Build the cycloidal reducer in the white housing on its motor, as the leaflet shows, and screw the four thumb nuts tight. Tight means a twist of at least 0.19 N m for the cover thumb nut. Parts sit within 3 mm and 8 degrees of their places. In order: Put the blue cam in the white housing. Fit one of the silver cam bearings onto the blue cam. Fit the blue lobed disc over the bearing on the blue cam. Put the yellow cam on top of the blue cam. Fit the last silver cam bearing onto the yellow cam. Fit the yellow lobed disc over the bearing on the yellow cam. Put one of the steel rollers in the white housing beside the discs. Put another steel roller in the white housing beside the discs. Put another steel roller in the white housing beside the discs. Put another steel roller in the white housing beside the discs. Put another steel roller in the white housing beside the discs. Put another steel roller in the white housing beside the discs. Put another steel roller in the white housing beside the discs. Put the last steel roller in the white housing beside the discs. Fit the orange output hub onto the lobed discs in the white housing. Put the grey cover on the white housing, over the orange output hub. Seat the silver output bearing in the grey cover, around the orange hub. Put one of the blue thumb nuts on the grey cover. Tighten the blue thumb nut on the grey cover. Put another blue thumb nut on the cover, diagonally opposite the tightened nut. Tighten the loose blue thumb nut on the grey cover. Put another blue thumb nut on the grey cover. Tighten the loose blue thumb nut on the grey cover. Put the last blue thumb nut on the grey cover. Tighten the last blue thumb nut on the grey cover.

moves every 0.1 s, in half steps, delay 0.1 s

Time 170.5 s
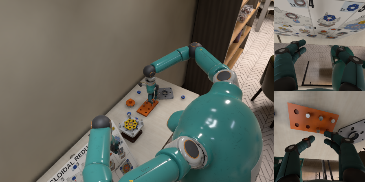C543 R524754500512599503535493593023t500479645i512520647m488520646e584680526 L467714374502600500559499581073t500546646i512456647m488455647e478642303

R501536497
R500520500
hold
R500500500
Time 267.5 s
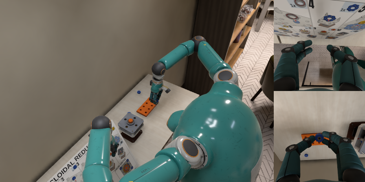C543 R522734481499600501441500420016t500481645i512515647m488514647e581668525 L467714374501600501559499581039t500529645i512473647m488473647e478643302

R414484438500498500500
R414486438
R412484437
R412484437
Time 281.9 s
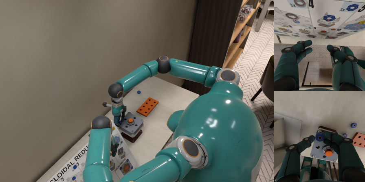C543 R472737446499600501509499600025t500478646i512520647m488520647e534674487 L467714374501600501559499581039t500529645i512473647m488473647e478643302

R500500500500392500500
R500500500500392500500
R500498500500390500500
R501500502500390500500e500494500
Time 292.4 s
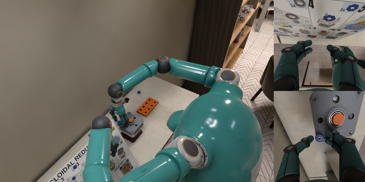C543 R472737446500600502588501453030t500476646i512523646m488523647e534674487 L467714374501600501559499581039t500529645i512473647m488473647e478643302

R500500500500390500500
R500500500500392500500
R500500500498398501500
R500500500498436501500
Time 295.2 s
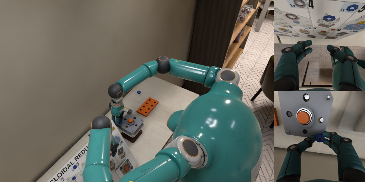C543 R472737446500600502444502417016t500483646i512516646m488516646e534674487 L467714374501600501559499581039t500529645i512473647m488473647e478643302

R501498497500606500500
R498498497501606502500e500496500
R498498497501604502500
R499498498500604500500
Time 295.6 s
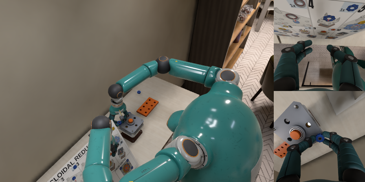C543 R472737446500600502402500482016t500483646i512516646m488516646e534674487 L467714374501600501559499581039t500529645i512473647m488473647e478643302

R499498498500606500500
R497498499500606500500e502496499
R497498499500604500500
R497498499501604502500
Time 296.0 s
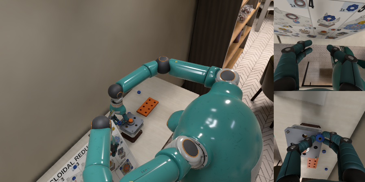C543 R472737446500600501418499557016t500483646i512516646m488516647e534674487 L467714374501600501559499581039t500529645i512473647m488473647e478643302

R497498499501606502500
R498498501500606500500e500496500
R498498501500604500500
R498498501500604500500
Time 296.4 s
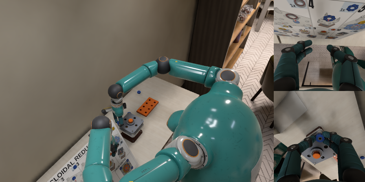C543 R472737446500600501482499598016t500483646i512516646m488516647e534674487 L467714374501600501559499581039t500529645i512473647m488473647e478643302

R498498501500606500500
R498498501500606500500e499496498
R499498503502598499500
R501498502500562500500
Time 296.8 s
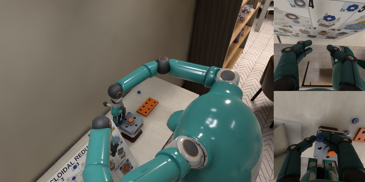C543 R472737446500600501556499583016t500483646i512516646m488516647e534674486 L467714374501600501559499581039t500529645i512473647m488473647e478643302

R501498502500522500500
hold
hold
R501498502500498500500t500506498i500496499m500496499
R501498502500494500500t500500501i500499500m500499500
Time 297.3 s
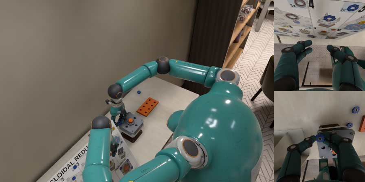C543 R472737446500600501564499577016t500483646i512516646m488516647e534674487 L467714374501600501559499581039t500529645i512473647m488473647e478643302

R501498502500480500500t500498500i500502500m500502500
R500500500500462500500t500498500i500503500m500503500
R500500500500436500500t500497499i500504500m500504500
R502500499500412500500t500495499i500505500m500506500e500496500
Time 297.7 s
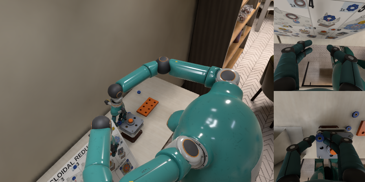C543 R472737446500600501546499589021t500480646i512518647m488518647e534674487 L467714374501600501559499581039t500529645i512473647m488473647e478643302

R502500499500400500500m500504500
R500500500500398500500
R500502500500398500500t500499500
R500500500500398500500i500501500e499494503
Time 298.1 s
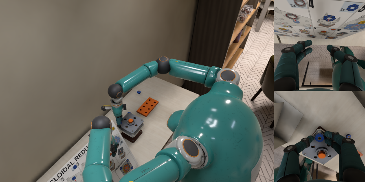C543 R472737446500600502474498597030t500475646i512522647m488523647e534674487 L467714374501600501559499581039t500529645i512473647m488473647e478643302

R502498499500398500500
R500498500500400500500
R500498500500400500500
R500500500500398500500e502498499
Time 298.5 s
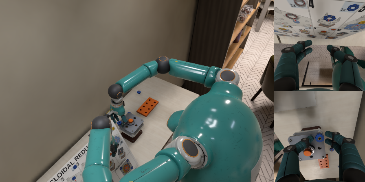C543 R472737446500600502414499552030t500475646i512523647m488523647e534674487 L467714374501600501559499581039t500529645i512473647m488473647e478643302

R500502500500398500500
R500500500500400500500
R500502500499400498500e500498500
R500500500500398500500
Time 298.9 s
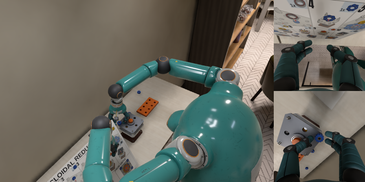C543 R472737446500600502402500478030t500475646i512523647m488523647e534674487 L467714374501600501559499581039t500529645i512473647m488473647e478643302

R501498502500398500500
R501500502500398500500
R498500501500398500500e500496500
R500500500500400500500
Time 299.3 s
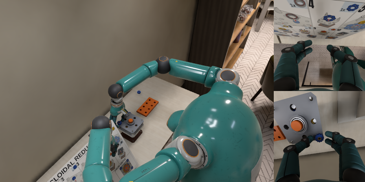C543 R472737446499600502445501417030t500475646i512523647m488523647e534674487 L467714374501600501559499581039t500529645i512473647m488473647e478643302

R500498500500400500500
R500500500500398500500
R500500500500398500500e499496498
R500500500500406500500
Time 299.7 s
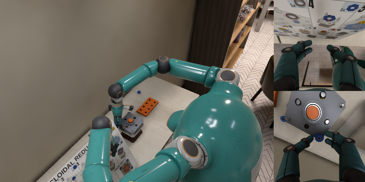C543 R472737446499600502508502400030t500475646i512523647m488523647e534674487 L467714374501600501559499581039t500529645i512473647m488473647e478643302

R498498501500442500500
R500502500500478500500
R500500500500496500500
R500500500
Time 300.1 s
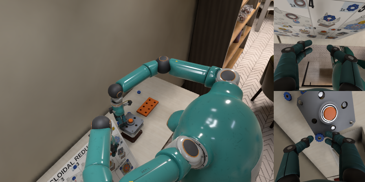C543 R472737446499600501552502414030t500475646i512523647m488523647e534674487 L467714374501600501559499581039t500529645i512473647m488473647e478643302

Rt500505500i500495500m500495500
Rm500494500
R500500500500502500500t500505500i500495500
R500500500500504500500t500505500i500495500m500494500
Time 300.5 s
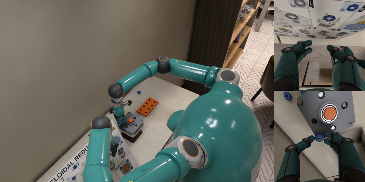C543 R472737446499600502551502414022t500480646i512519647m488518647e534674487 L467714374501600501559499581039t500529645i512473647m488473647e478643302

R500500500500506500500t500501500i500495500m500494500
R500500500500510500500i500495500m500494500
R500500500500518500500t500503499i500499499m500498499
R500500500500542500500t500516494i500491496m500490495
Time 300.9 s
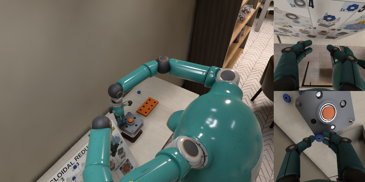C543 R472737446499600501544502410018t500480646i512515647m488515648e534674487 L467714374501600501559499581039t500529645i512473647m488473647e478643302

R499502503500568500500t500528486i500482491m500481490
R500500500500590500500t500535480i500475488m500473487e499496498
R502498499500602500500t500533481m500474487
R502498499500606500500
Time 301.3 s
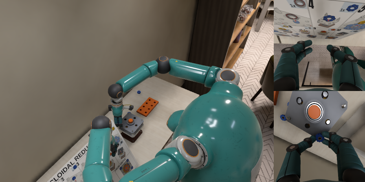C543 R472737446499600502482502402013t500483645i512514646m488514646e534674487 L467714374501600501559499581039t500529645i512473647m488473647e478643302

R501498497500608500500
R499498498500610500500e497496499
R499498498500608500500
R499498498500608500500
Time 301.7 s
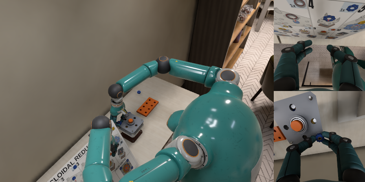C543 R472737446500600502416501445013t500483645i512514646m488514646e534674487 L467714374501600501559499581039t500529645i512473647m488473647e478643302

R499498498500604500500
R499498498500584500500e499494498
R499498498500562500500
R499498498500550500500
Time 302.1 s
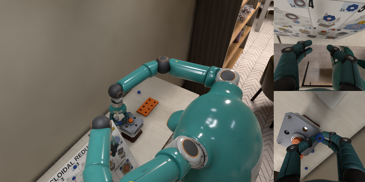C543 R472737446500600502400500501013t500483645i512514646m488514646e534674487 L467714374501600501559499581039t500529645i512473647m488473647e478643302

R499498498500548500500
R499498498500548500500
R499498498500548500500
R497498499500546500500
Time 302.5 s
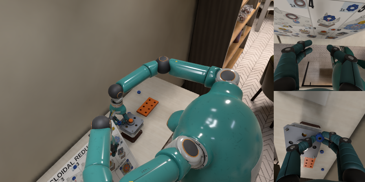C543 R472737446500600502409499541013t500483645i512514646m488514646e534674487 L467714374501600501559499581039t500529645i512473647m488473647e478643302

R497498499500546500500
R497498499500548500500
R498498501500548500500e500494500
R498498501500548500500
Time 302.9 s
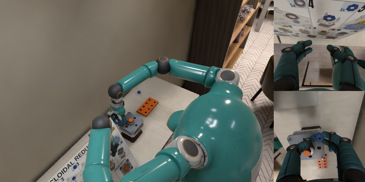C543 R472737446500600502429499570013t500483645i512514646m488514646e534674487 L467714374501600501559499581039t500529645i512473647m488473647e478643302

R498498501500550500500
R498498501500550500500
R498498501500546500500
R500498500500536500500
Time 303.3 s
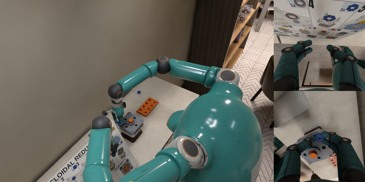C543 R472737446500600501457499590013t500483645i512514646m488514646e534674487 L467714374501600501559499581039t500529645i512473647m488473647e478643302

R500498500500524500500
R500498500500518500500
R500498500500516500500
R500498500500516500500
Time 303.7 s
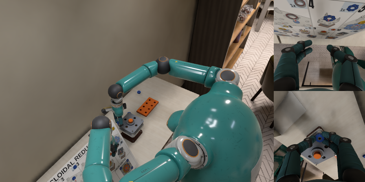C543 R472737446500600502471498596013t500483645i512514646m488514646e534674487 L467714374501600501559499581039t500529645i512473647m488473647e478643302

R500498500500516500500
R500498500500512500500
hold
R500500500500498500500
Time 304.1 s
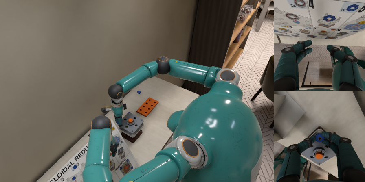C543 R472737446500600502478498598013t500483645i512514646m488514646e534675487 L467714374501600501559499581039t500529645i512473647m488473647e478643302

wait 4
Rt500520491i500485494m500484493
Rt500504499i500497499m500497499
Rt500499500i500501500m500501500
Rt500498500i500502500m500502500
Rt500497500i500503500m500503500
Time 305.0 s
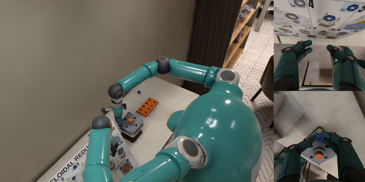C543 R472737446500600502477498597018t500481645i512515646m488516647e534675487 L467714374501600501559499581039t500529645i512473647m488473647e478643302

Rt500494500i500507500m500507500
Rt500492500i500510500m500510500
Rt500495500m500507500
Ri500504500
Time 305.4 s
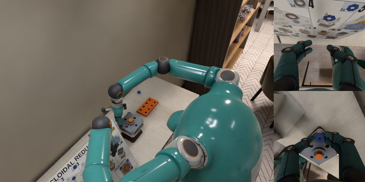C543 R472737446500600502477498597033t500474645i512524646m488524647e534675487 L467714374501600501559499581039t500529645i512473647m488473647e478643302

Rm500501500
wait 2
R502476503
R505452513
R513446539500494500500
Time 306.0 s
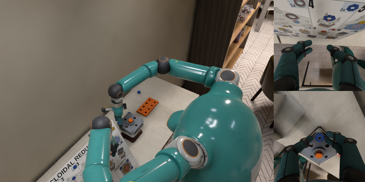C543 R472734446499600502477498597034t500474645i512525646m488525647e534672488 L467714374501600501559499581039t500529645i512473647m488473647e478643302

R520458564500488500500
R525472585500482500500
R526484591500478500500
R527490593500478500500e548490556
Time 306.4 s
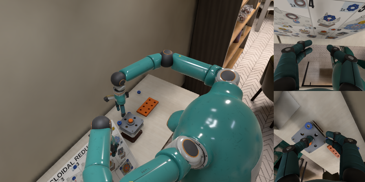C543 R476726459499600502469498595034t500474645i512525646m488525647e540669497 L467714374501600501559498581039t500529645i512473647m488473647e478643302

R528498590500478500500e549492550
R527518584500478500500
R523544572500478500500
R514572549499476498500
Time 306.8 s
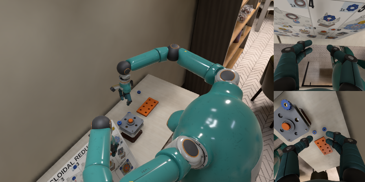C543 R483728480499600501452498588034t500474645i512525646m488525647e553671510 L467714374501600501559498581039t500529645i512473647m488473647e478643302

R505586525500478500500
R501586506502484499500
R501576502502488499500
R500558500
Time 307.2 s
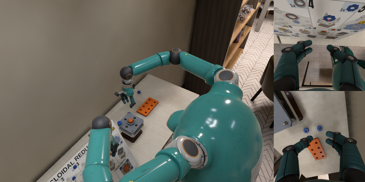C543 R485746485500600501439499579034t500474645i512525646m488525647e554680510 L467714374501600501559499581039t500529645i512473647m488473647e478643302

R500540500e499516498
R498522501e500504500
hold
hold
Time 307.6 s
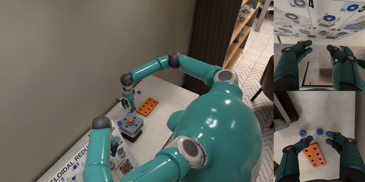C543 R485753486500600502438499578034t500474645i512525646m488525647e554683510 L467714374501600501559499581039t500529645i512473647m488473647e478643302

hold
hold
R502516499
R502532499501500502500
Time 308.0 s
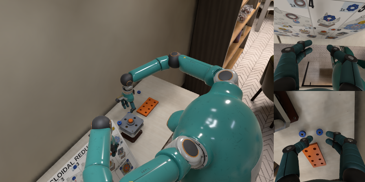C543 R485754485500600502438499578034t500474645i512525646m488525647e554683510 L467714374501600501559499581039t500529645i512473647m488473647e478643302

R502540499
R501538502
R500534500
R500526500
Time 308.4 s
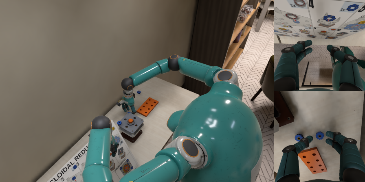C543 R485763485499600502438498578034t500474645i512525646m488525647e554688509 L467714374501600501559499581039t500529645i512473647m488473647e478643302

R500514500
hold
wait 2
Rt500504500i500497500m500496500
Ri500496500m500495500
